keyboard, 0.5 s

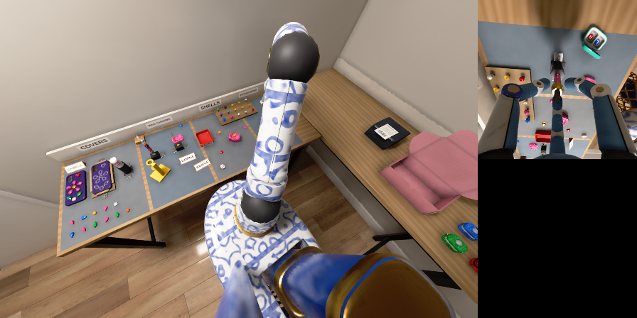R 153 547 615, 0 100 1, 2 1 -100, 28, tips 0 -22 146, 19 11 146, -19 11 146. Base. Camera 1510, 0 87 50, 100 0 0

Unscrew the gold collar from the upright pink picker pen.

> f1 x8 thumb 0 4 0 index -4 -2 0 middle 4 -2 0
